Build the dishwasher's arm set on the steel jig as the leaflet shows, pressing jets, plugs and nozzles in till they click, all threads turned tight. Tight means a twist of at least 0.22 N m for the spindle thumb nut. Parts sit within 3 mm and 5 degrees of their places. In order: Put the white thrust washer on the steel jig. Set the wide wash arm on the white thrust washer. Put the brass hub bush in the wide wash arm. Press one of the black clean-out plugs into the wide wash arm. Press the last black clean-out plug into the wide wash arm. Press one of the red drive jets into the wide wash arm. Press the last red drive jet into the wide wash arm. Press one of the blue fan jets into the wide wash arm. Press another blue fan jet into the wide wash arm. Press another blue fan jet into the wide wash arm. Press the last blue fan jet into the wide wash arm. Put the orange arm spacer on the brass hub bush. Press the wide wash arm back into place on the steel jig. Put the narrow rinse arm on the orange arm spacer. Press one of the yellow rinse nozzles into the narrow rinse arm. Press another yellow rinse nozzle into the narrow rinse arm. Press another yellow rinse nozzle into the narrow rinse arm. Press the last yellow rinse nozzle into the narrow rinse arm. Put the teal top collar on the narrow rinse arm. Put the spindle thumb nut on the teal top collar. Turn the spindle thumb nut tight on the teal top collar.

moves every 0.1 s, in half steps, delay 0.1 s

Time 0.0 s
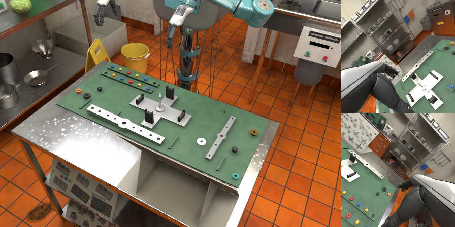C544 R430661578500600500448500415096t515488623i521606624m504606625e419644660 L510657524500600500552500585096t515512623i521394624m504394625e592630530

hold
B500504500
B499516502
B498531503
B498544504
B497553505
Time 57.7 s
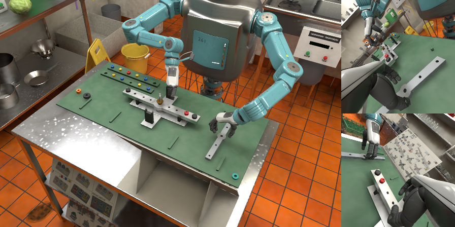C544 R505715505500600499487499401018t517524607i517570608m507543572e459677579 L560732462500600500586500449050t515486625i521421626m504421626e627681498

R417502601
R417506601e438494620
R417510601e446488630
R417516601
R417518601
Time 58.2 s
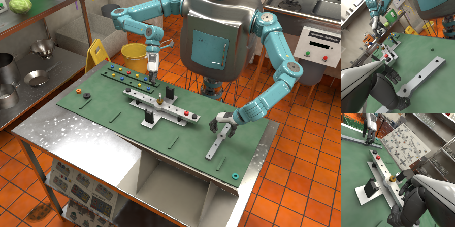C544 R483717532500600499488499401018t517524607i517570608m507544574e441677609 L560732462500600500586500449050t515486625i521421626m504421626e627681498

R418518599
R419522599
R420528597
R420532595
R423536592
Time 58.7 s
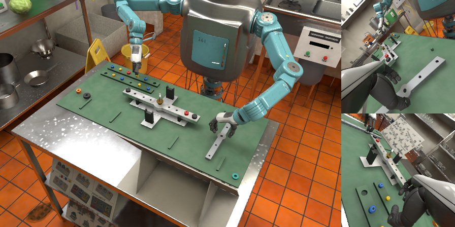C544 R462723558500600500488500401018t517524607i517570608m507544574e438671647 L560732462500600500586500449050t515486625i521421626m504421626e627681498

R432542580
R448546562
R467542538
R484534517
R495522505
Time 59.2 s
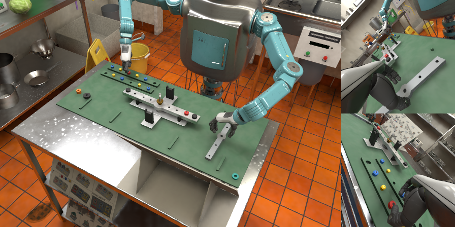C544 R448733574500600500488500401018t517524607i517570608m507544574e446664667 L560732462500600500586500449050t515486625i521421626m504421626e627681498

hold
hold
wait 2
R502508500t501505500i501495500
R502516500498500500500
R500520500i501495500
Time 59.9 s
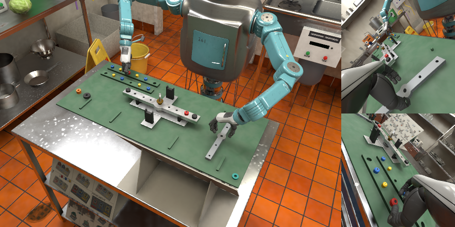C544 R448736574500600500488500401017t517525607i517569608m507544574e445664667 L560732462500600500586500449050t515486625i521421626m504421626e627681498

R500516500i500495500
R500508500t500501500i500495500
Rt500502500i500495500
Rt500503500i501495500
Rt500502498i500497498
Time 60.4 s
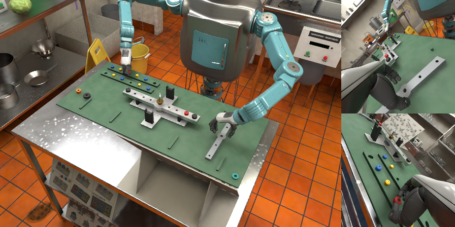C544 R448739575500600500488500401008t517529607i518561608m507544574e445665666 L560732462500600500586500449050t515486625i521421626m504421626e627681498

Rt501507496i502492495m500500498
Rt502513493i503487491m500500497
Rt501514493i503486491m500500497
Rt500510495i501489493m500500497
Rt500505497i500493496m500500497
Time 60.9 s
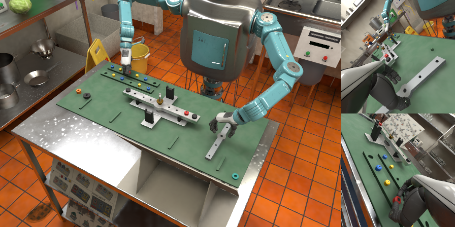C544 R448739575500600500488500401006t518531606i519561608m507544571e445665666 L560732462500600500586500449050t515486625i521421626m504421626e627681498

R500492498t500504497m500500497
R500476498m500500497
R504466482m500500497
R511468457500502500500
R517472428500504500500m500500497
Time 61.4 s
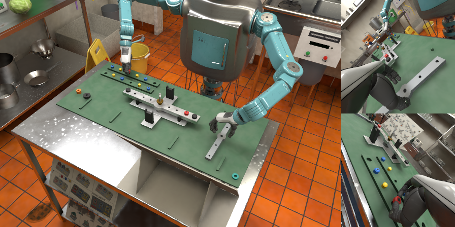C544 R448735573500600499488500401006t518531606i518561608m507544566e445664666 L560732462500600500586500449050t515486625i521421626m504421626e627681498

R522472405500506500500
R527472391500508500500e468538391
R531472386500510500500m500501499
R529474385500510502500
R528478389500510502500t500506497i502491495
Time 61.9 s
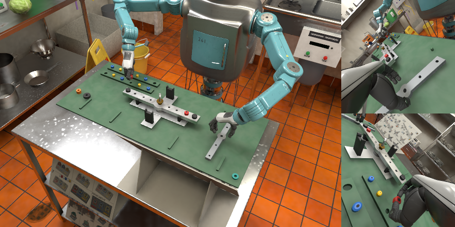C544 R454727548501600500482500402006t518531606i518561608m507544563e438673642 L560732462500600500586500449050t515486625i521421626m504421626e627682498

R526480397500508502500t500507496i502490494
R523486411498506500500t500509495i502488493
R519494432498504500500t500510494i502487492
R511504457t500512494i503486492
R505508478t500511494
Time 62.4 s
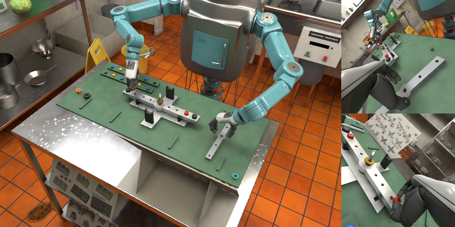C544 R461723523501600500475500403007t518531606i518561608m507545563e439678615 L560732461500600500586500449050t515486625i521421626m504421626e627681498

Rt500507496i502490494m500501499
Rt500504497i501493496
hold
hold
hold
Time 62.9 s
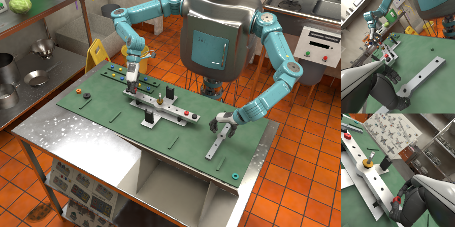C544 R461724521500600500475500403007t518531606i518561608m507546562e440679613 L560732462500600500586500449050t515486625i521421626m504421626e627681498

R500506500501500504500
R500512500503500507500
R500514500
R500514500e500498498
R500514502
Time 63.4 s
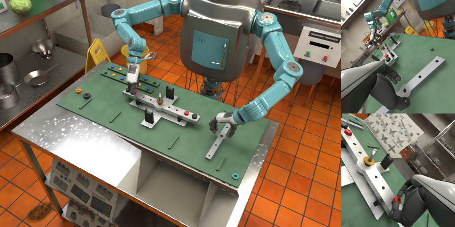C544 R461726521497600501475500403007t518531606i518561608m507546562e440680612 L560732462500600500586500449050t515486625i521421626m504421626e627682498

R498510502
R500508500
hold
hold
hold
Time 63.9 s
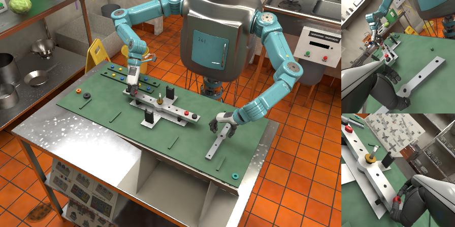C544 R461728521497600501475500403007t518531606i518561608m507546562e440680612 L560732462500600500586500449050t515486625i521421626m504421626e627681498

R500508500t500506497i502490495m500499501
R500518500t500507496i502489494
R500524502t500508496i502488494
R500530502t500510495i502486492
Rt501513494i502485492
Rt501515492i502483491
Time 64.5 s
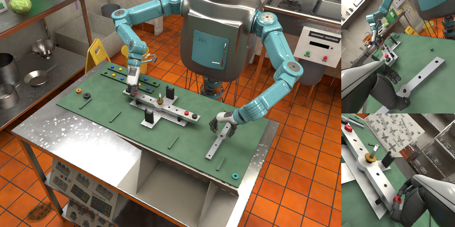C544 R461729521497600499475498403007t518531606i519562607m507545563e440681612 L561732462500600500586500449050t515486625i521421626m504421626e627681498

R500518500t502517491i503481490
R500510500504500499500t502519490i503479488
R502500500
R502492500
R502492500t502520488i503480487
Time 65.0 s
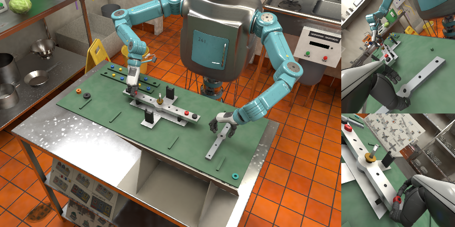C544 R461729521497600501475500403007t518531606i520561608m507545563e440681612 L560732462500600500586500449050t515486625i521421626m504421626e627682498

Rt502519489i503481488
Rt502519488i503481487
Rt503520487i504480486
Ri505480486
hold
hold
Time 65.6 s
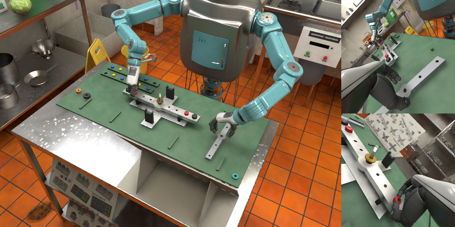C544 R461728521498600501475500403006t517531607i519561608m507545563e440680612 L560732462500600500586500449050t515486625i521421626m504421626e627681498

R500500500t503519490i504481488
R500502500t501509496i502491495
Rt500499500i499500500
R500498500i500501500
R500484502t500498500i500502500
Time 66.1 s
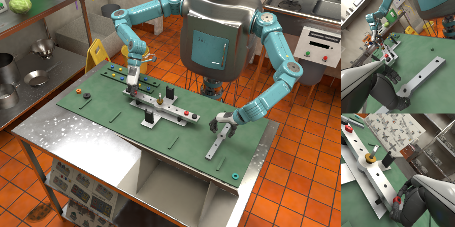C544 R461729521498600501475500403007t517531607i518561609m507545563e440680612 L560732462500600500586500449050t515486625i521421626m504421626e627681498

R503472507t500497500i500502499
R517476524t499496500i499505500m500500502
R535490546t499495499i499506499m500499506
R547510565500500498500t500497499
R554526575499500496500m500500506e494506548
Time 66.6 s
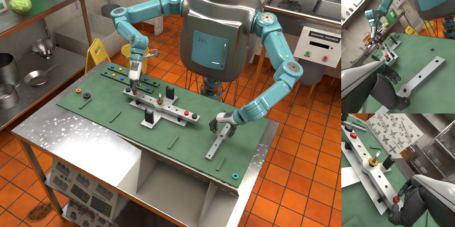C544 R465724526497600501475500403014t517526607i517567608m507544565e439679615 L560732461500600500586500449050t515486625i521421626m504421626e627681498

R549536568i500501500m500500506e495508542
R538540551
R522538529500500498500
R509530514
R503518505
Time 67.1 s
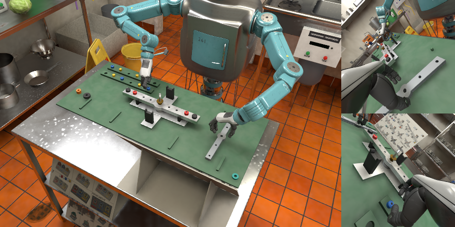C544 R476733541499600500475499403017t517525606i517569608m507544573e439682624 L560732462500600500586500449050t515486625i521421626m504421626e627682498

hold
hold
hold
hold
R498510500t500505500i500495500
R498518498
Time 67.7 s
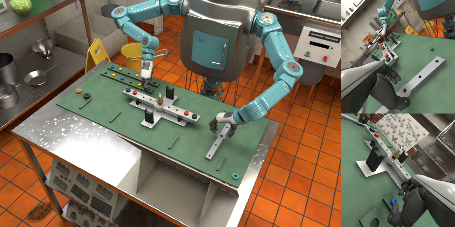C544 R476735541500600500475500403016t517525606i517569608m507544574e439683625 L560732462500600500586500449050t515486625i521421626m504421626e627681498

R500520498i501495500
R500514500i501495500
R500508500t501501500i501495500
R500504500t500502500i500495500
Rt500503500i500495500
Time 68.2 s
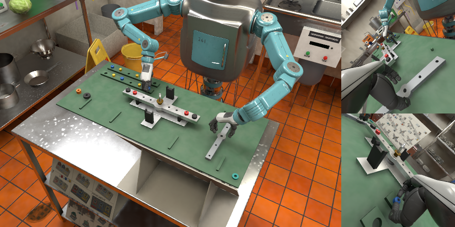C544 R476739541500600500475500403007t518530606i518560608m507544574e439685625 L560732462500600500586500449050t515486625i521421626m504421626e627681498

Rt500502499i500498499
Rt501507496i502493495m500500498
Rt502513493i503488492m500500497
Rt502514493i503486492m500500497
Rt501515493i502484491m500500497
Rm500500497
R500488500m500500497
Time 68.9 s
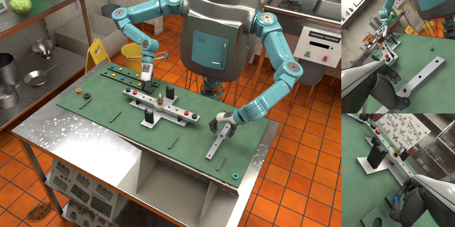C544 R476739541500600500475500403005t518532606i519560608m507544570e439685625 L560732462500600500586500449050t515486625i521421626m504421626e627681498

R500464498t501515492m500500497
R513438478
R535422450m500500497
R555424424e519478392
R565434407
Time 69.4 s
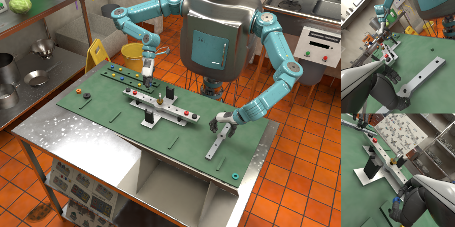C544 R479727536500600500475500403005t518532607i518560608m507544566e440682618 L560732462500600500586500449050t515486625i521421626m504421626e627681498

R570448400m500501498
R575460397
R576472394
R576488394e577486396
R570510402
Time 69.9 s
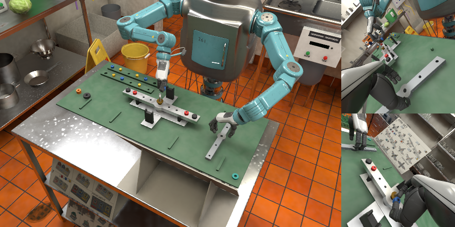C544 R498714510500600501475501403005t518532607i518560608m507545563e453678585 L560732462500600500586500449050t515486625i521421626m504421626e626681498

R556534420
R536548446
R516546475
R504534493
hold
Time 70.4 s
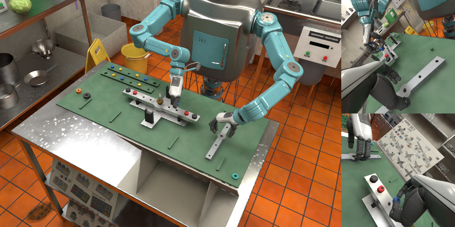C544 R511722492500600501475501403005t518532607i518560608m507545563e468680571 L560732461500600500586500449050t515486625i521421626m504421626e627681498

hold
hold
hold
R500502500
hold
hold
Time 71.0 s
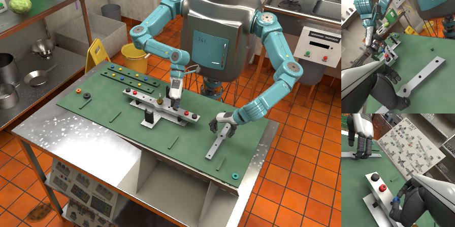C544 R511724492500600500475500403005t518532607i518560608m507545563e468681571 L560732462500600500586500449050t515486625i521421626m504421626e627681498

hold
R498506500503500497500
R498510500505500495500
R498514498
R500516498502500498500
R500514500
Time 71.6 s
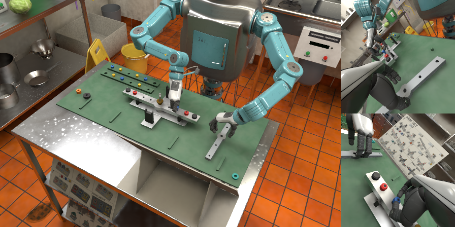C544 R511726492502600502475503403005t518532607i518560608m507545563e469682571 L560732462500600500586500449050t515486625i521421626m504421626e627681498

R500510500
R500506500
hold
hold
R500510500t501518489i504482488
R500518500t502521487i505479486
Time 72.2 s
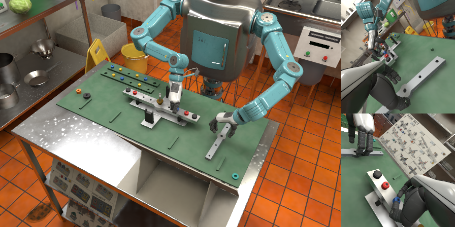C544 R511728492502600503475503403005t518532607i518560608m507545563e469683571 L560732462500600500586500449050t515486625i521421626m504421626e627681498

R500526502
R500532502
R500532500
R500530500
R500524500
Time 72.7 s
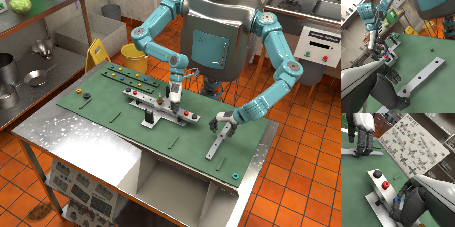C544 R511729492502600501475502403005t518532606i518560608m507545563e469684572 L560731462500600500586500449050t515486625i521421626m504421626e627681498

R500516500e498498502
R500506500
R500498500
R500496500
hold
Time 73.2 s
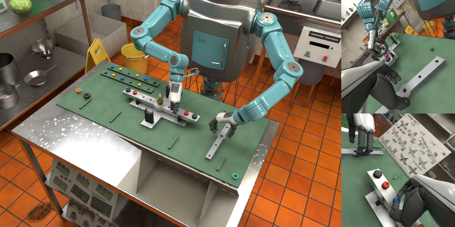C544 R511729492502600503475503403005t518532607i518559608m507545563e469683571 L560732462500600500586500449050t515486625i521421626m504421626e627682498

Rt502522486i505479485
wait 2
R500500500t501512494i502488494
R500502500t500499500i500499500
Ri500501500
R500500500t500498500i500502500
R498482502t500497500i500502500
R494460507500498500500t500497500i500503500
R481446531500492500500t499493500i499509499m500499504
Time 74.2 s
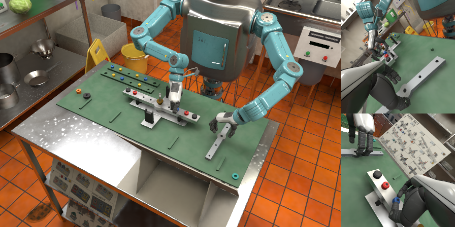C544 R511727492502600503475503403008t518530607i518561609m507545563e469682571 L560732461500600500586500449050t515486625i521421626m504421626e627681498

R467448558500482500500t499496500i499507499m500499506
R451464584498472500500t499498499m500500506e421484573
R444482599498464500500m499500506
R441498606500458500500m499500505
R441508606500454500500m500500504
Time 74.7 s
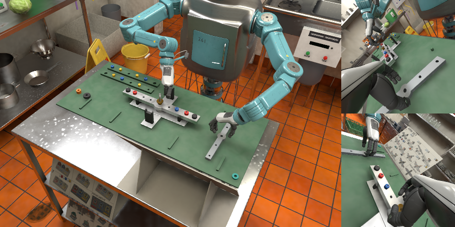C544 R501716508502600501493501400017t517525607i517569608m507544570e453678586 L560732462500600500586500449050t515486625i521421626m504421626e627681498

R441514604500452500500m500500502
R443522604500452500500
R443526604500452500500m500500501
R443530602500454500500
R444536599500458500500
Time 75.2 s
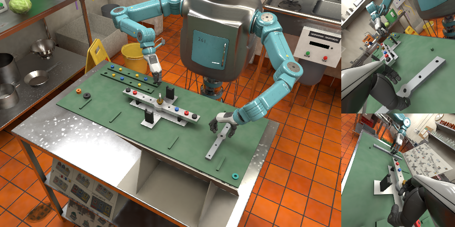C544 R486720536500600500535500406017t517525607i517569608m506544574e439678619 L560732462500600500586500449050t515486625i521421626m504421626e627681498

R445542595500464500500
R454544580500472500500
R464542562500482500500
R478538538
R490532518502498500500
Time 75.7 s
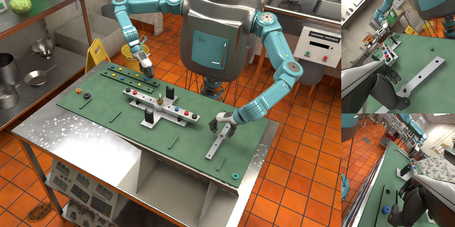C544 R473731558500600499560500420017t517525607i517569608m506544574e438675645 L560732462500600500586500449050t515486625i521421626m504421626e627681498

R497520505
hold
hold
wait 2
R500508500t501505500i501495500
R502516500500500498500
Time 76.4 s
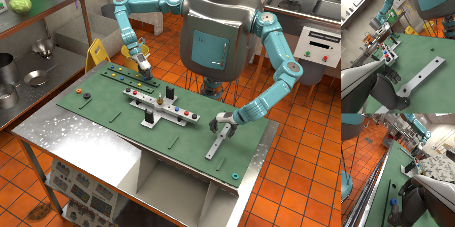C544 R472735560500600500561500421017t517525607i517569608m506544574e439676646 L560732462500600500586500449050t515486625i521421626m504421626e627681498

R502520500i501495500
R500516500t500502500i500495500
Ri500495500
Rt500502500i501495500
R500500500t500503500i501495500
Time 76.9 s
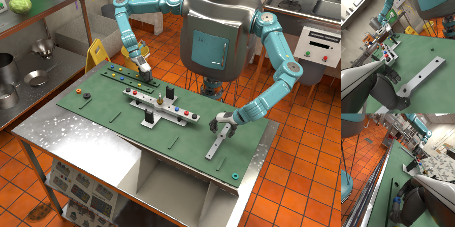C544 R472739560501600500561500421008t518530607i518561608m506544574e439677646 L560732462500600500586500449050t515486625i521421626m504421626e627681498

Rt500502498i500497498
Rt501507496i501492495m500500497
Rt501513493i502488492
Rt501514493i503486491m500500497
Rt500510495i502489494m500500497
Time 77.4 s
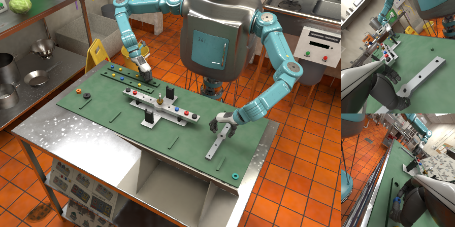C544 R472739560500600500561500421005t518531606i518560608m506544572e439677646 L560732462500600500586500449050t515486625i521421626m504421626e627681498

Rt500505497i501493496m500500497
R500488498m500500497
R501464496m500500497
R511442478500506500500t500504497m500500497e495486487
R525430448500520500500e491490455
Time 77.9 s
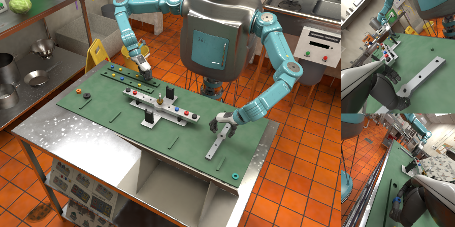C544 R472735560500600500561500421005t518532606i518560608m506544568e439676646 L560732462500600500586500449050t515486625i521421626m504421626e627681498

R538430418500534500500m500500497
R548440400500546500500
R551450394500554500500
R551460394500558500500t500506497i502491495m500501498
R552470392498560500500t500507496i502490494m500501499
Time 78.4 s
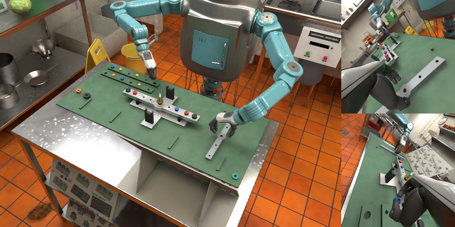C544 R482719539500600501533501405005t518532606i518560608m506544564e438676624 L560732462500600500586500449050t515486625i521421626m504421626e626681498

R552478390498560502500t500509495i502489493e545500358
R552488388500560502500t501511494i503487492e561496358
R555498385500556500500t501512493i503486491e578500363
R551516394498548500500t501513493i503485491e582508387
R541538415498536502500
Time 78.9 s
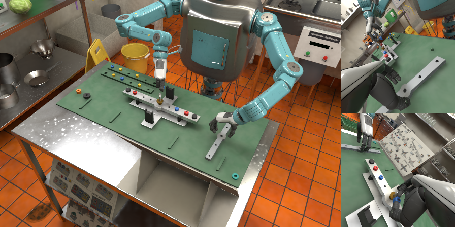C544 R496714510501600501480501402005t518532606i521560608m506545563e451677588 L560732462500600500586500449050t515486625i521421626m504421626e627681498

R526548444500522502500
R514546472500510500500
R504534491
Rt501511494i503487492
R500506500t500507496i502491495m500500499
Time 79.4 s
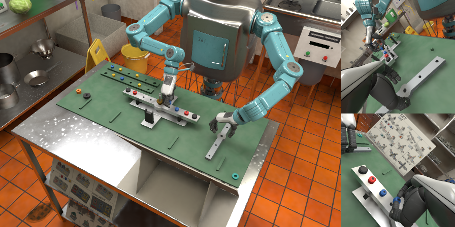C544 R502723497501600500462501407005t518532607i518560608m506545563e463681575 L560732462500600500586500449050t515486625i521421626m504421626e627681498

Rt500504497i501493496
hold
hold
R498506502503500507500
R497512503504500511500
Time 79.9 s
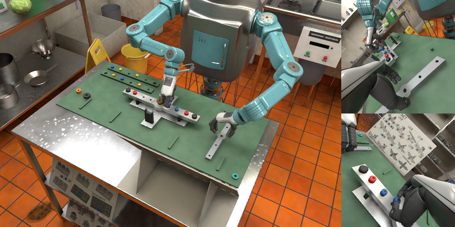C544 R502724497501600500462500407005t518532606i518560608m506545562e463682575 L560732462500600500586500449050t515486625i521421626m504421626e627681498

R500514502
R502516500502500502500
R500516500
R500512500
hold
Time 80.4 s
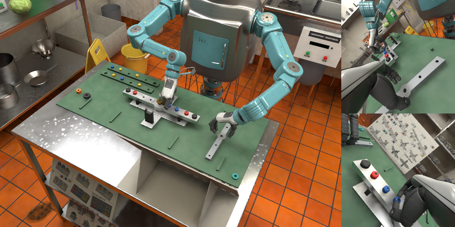C544 R502728497496600502462500407005t518532606i518560608m506545562e465683574 L560732462500600500586500449050t515486625i521421626m504421626e627681498

hold
hold
R500510500t500506496i502490494m500500501
R500518500t500507496
R500526500t500508496i502489494
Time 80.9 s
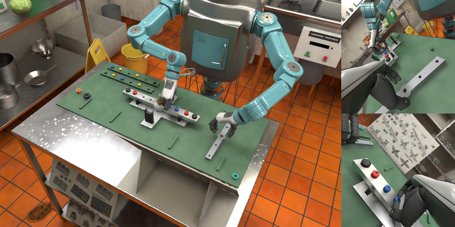C544 R502729497496600502462500407005t518532606i518560608m506545562e465683575 L560732462500600500586500449050t515486625i521421626m504421626e627681498

R500532500t500510495i502486493
Rt501513493i503485492
Rt502515492i504483491
R498518502t502517491i504481490
R498510500t502519489i504480488
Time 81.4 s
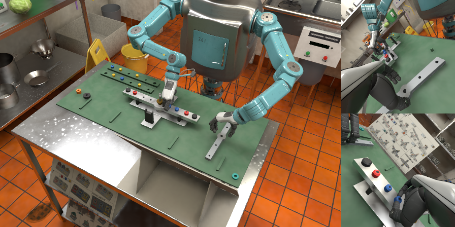C544 R502730497496600501462499407006t518532605i518561607m506545563e465684575 L560732462500600500586500449050t515486625i521421626m504421626e627682498

R498500500
R500492500e498488498
R500492500i504480487
Rt501518489i503482488
Rt502520487i504480486
